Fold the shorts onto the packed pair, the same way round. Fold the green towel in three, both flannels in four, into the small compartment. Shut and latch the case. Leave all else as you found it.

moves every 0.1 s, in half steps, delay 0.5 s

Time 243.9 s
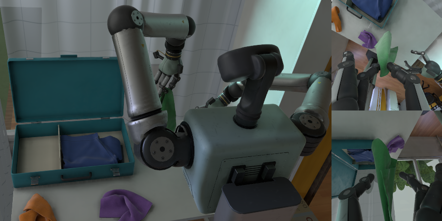C536 R563736557432567471539499408057t500462645i523603629m500537647r477603629e669657532 L525687542500600502576499565000t500509645i523417643m500492647r477422645e484596477

R494498499499500502500 L499498497500506500500
R495498497 L497498496500504500500
hold
hold
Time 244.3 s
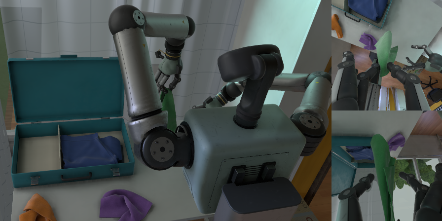C536 R559735557431565470540500408057t500462645i523603629m500537647r477603629e667657533 L524688542500600500583500555000t500509645i523417643m500492647r477422645e485596477

hold
hold
hold
hold
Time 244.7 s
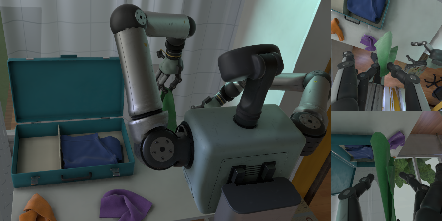C536 R558735557430564469541500409057t500462645i523603629m500537647r477603629e666657534 L525687542500600500586500550000t500509645i523417643m500492647r477422645e485595477

hold
hold
hold
hold
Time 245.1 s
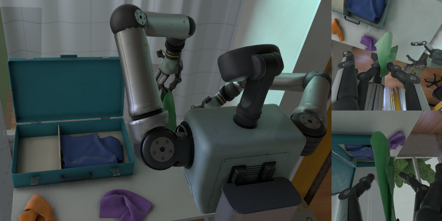C536 R558735557430564469541500409057t500462645i523603629m500537647r477603629e666657534 L524687542500600500586500550000t500509645i523417643m500492647r477422645e485595477

hold
hold
hold
hold
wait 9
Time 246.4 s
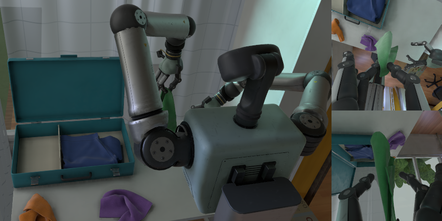C536 R558735557430564469541500409057t500462645i523603629m500537647r477603629e666657534 L524687542500600500586500550000t500509645i523417643m500492647r477422645e485595477

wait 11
R494500495500498500500t500503500m500496500
R486502491t500505500m500495500
R479506488500496500500m500494500
R476508486502494501500t500505500m500494500
R474508485502494501500t500505500m500494500
R474508485500496500500t500505500
R474508485500496500500t500504499i500500501m500494498
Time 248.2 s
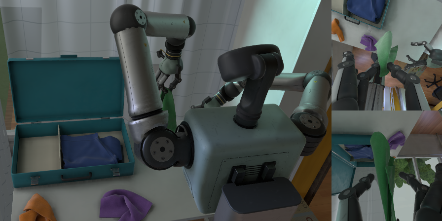C536 R558735557430564468541500409057t500462645i523603629m500536647r477603629e666657534 L524687542500600500586500550000t500509645i523417643m500492647r477422645e485595477

R474508485500494500500t500510498i500498502m500485496r500497503
R476508486500494500500t500502500i500500501m500501500r500499500
R474508485500494500500m500504501r500500499
R474508485r500502498
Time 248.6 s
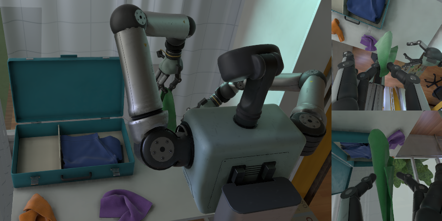C536 R553737555431564466545500411045t500467645i523603629m500529647r477603629e662658536 L524687542500600500586500550000t500509645i523417643m500492647r477422645e485595477

R474508485500496500500
R476510486501494498500
R476510486501494498500t500499500
R476508486500496500500
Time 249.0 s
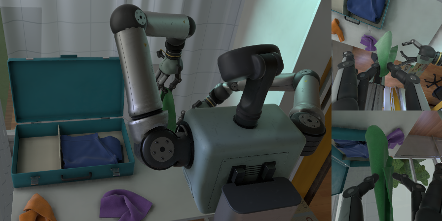C536 R548739552433564463548500412028t500474644i523602630m500519645r477601631e657660538 L524687542500600500586500550000t500509645i523417643m500492647r477422645e485595477

R479506488502496501500
R485504490
R489504490500498500500
hold
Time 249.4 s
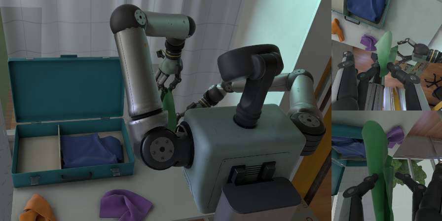C536 R542742550435564460552500414037t500472645i523603629m500527647r477603629e651661540 L524687542500600500586500550000t500509645i523417643m500492647r477422645e485595477

R499498497
hold
hold
hold
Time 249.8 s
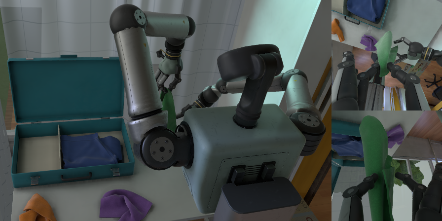C536 R538743548436565459554500416038t500471645i523603629m500527647r477603629e647663541 L524687542500600500586500550000t500509645i523417643m500492647r477422645e485595477

hold
Rt500501500m500499500
Rt500506499i500498501m500492498r500498502
Rt500501500i500500499m500499500r500500501
Rt500504499i500499500m500494499r500499501
R499498497t500510497i500498502m500486496r500497503
R499496497t500502501i500501500m500499501r500500499
Rt500506499i500501500m500493498r500501499
Rt500497502i500502499m500507503r500503497
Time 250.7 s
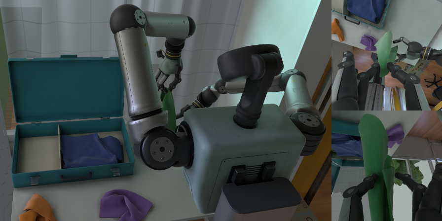C536 R537744547436564458555500416035t500472645i523602630m500525646r477603629e646663541 L524687542500600500586500550000t500509645i523417643m500492647r477422645e485595477

Rt500500501m500502502
Rt500500501m500500501r500501500
Rt500506498i500498501m500491497r500497503
R499496497t500503500i500501499m500498500r500499500
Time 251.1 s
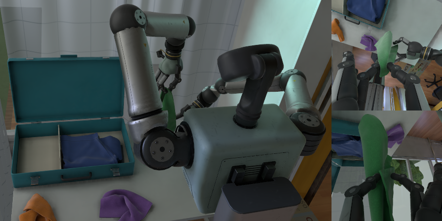C536 R537743547436564458554500416019t500479643i523601630m500515644r477600632e646663541 L524687542500600500586500550000t500509645i523417643m500492647r477422645e485595477

Rt500505498i500501499m500493498r500499501
Rt500510497i500500499m500486495r500498502
Rt500501501i500503497m500501501r500503497
R501498498t500499501m500502501
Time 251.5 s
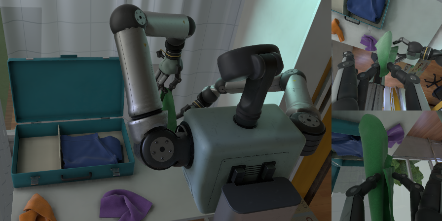C536 R537743547436564458555500416024t500478645i523602630m500519647r477603629e646663541 L524687542500600500586500550000t500509645i523417643m500492647r477422645e485595477

R501496498t500506499i500503497m500493498r500501499
Rt500517492i500500499m500474486r500495504
Rt500525487i500497503m500465477r500494505
Rt500501500i500506495m500500501r500501499
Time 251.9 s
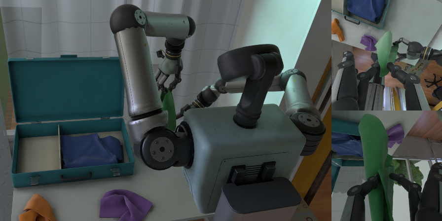C536 R537743547436564458554500416009t500484643i523599632m500511644r477600632e646663541 L524687542500600500586500550000t500509645i523417643m500492647r477422645e485595477

Rt500510496i500505496m500486494r500499500
Rt500519491i500501499m500473484r500495503
Rt500524487i500494504m500468478
R499498497i500493506r500493505
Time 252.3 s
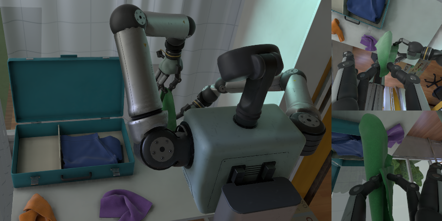C536 R537743548436564458555500416001t500487643i523597634m500506643r477601631e646662541 L524687542500600500586500550000t500509645i523417643m500492647r477422645e485595477

R499496497i500494505r500494504
Ri500493504r500493504
Rr500493504
Ri500497502r500494503
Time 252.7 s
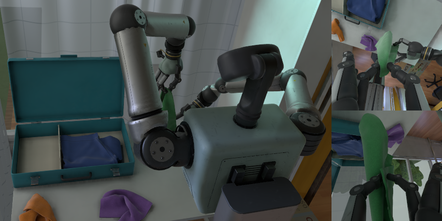C536 R537743548436564458555500416001t500488643i523599632m500506644r477597633e646662541 L524687542500600500586500550000t500509645i523417643m500492647r477422645e485595477

Rr500496503
Rr500496502
Rr500496502
Rr500495503
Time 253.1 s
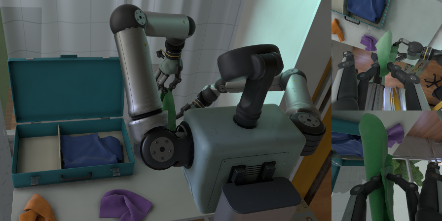C536 R537742548436564458555500416000t500488643i523593637m500506644r477590638e646662541 L524687542500600500586500550000t500509645i523417643m500492647r477422645e485595477

hold
Rr500497502
hold
R503496499 L499498497500498500500
R506494501501500498500 L501498498500496500500
